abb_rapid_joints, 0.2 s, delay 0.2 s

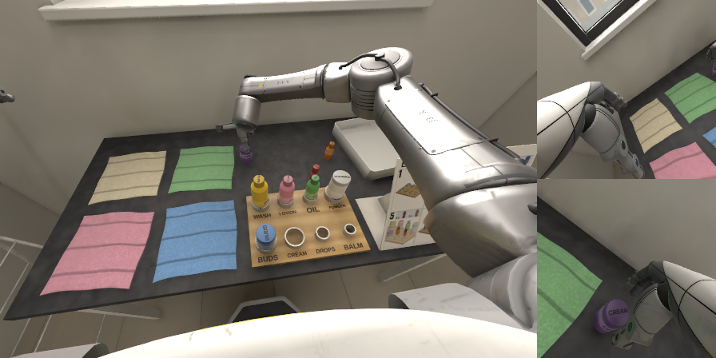R joints 87 28 -93 68 -119 55 -106, 737 1 91, 0 -1 -100, 100 0 0, 73, tips 11 6 134, 25 95 136, 7 96 135, -11 43 72. L joints 20 86 18 128 85 -94 42, 498 456 427, 0 0 -100, -100 0 0, 104, tips 9 10 133, 25 -112 135, 7 -113 135, -11 -113 131. Torso joints 739. Base. Head -8 52. Camera 130 -8 631, 61 -9 -79, -14 -99 0
T_ROB_R: MoveAbsJ [87.3,27.7,-93.4,68.2,-119.2,54.7,-106.3], vmax, fine, tool0;
T_ROB_R: g_MoveTo 73.1;
T_ROB_R: Set_thumb [11.3,6.2,134.2];
T_ROB_R: Set_index [25.4,95.5,135.5];
T_ROB_R: Set_middle [6.5,95.6,135.1];
T_ROB_R: Set_ring [-10.6,43.3,71.6];
T_ROB_L: MoveAbsJ [19.9,86.1,18.3,127.8,85.1,-94.2,41.6], vmax, fine, tool0;
T_ROB_L: g_MoveTo 103.7;
T_ROB_L: Set_thumb [8.8,9.9,133.1];
T_ROB_L: Set_index [24.9,-112.5,134.8];
T_ROB_L: Set_middle [6.5,-112.6,135.3];
T_ROB_L: Set_ring [-11.3,-113.3,131.3];
Set_torso [739.3];
Set_base [0.0,0.0,0.0];
Set_head [-7.9,52.0];

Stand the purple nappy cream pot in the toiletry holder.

T_ROB_R: MoveAbsJ [84.9,25.8,-94.5,66.3,-122.1,52.7,-104.4], vmax, fine, tool0;
T_ROB_R: g_MoveTo 73.0;
T_ROB_R: Set_thumb [11.6,5.9,134.3];
T_ROB_R: Set_index [25.4,95.6,135.5];
T_ROB_R: Set_middle [6.5,94.7,135.2];
T_ROB_R: Set_ring [-10.6,43.7,71.4];
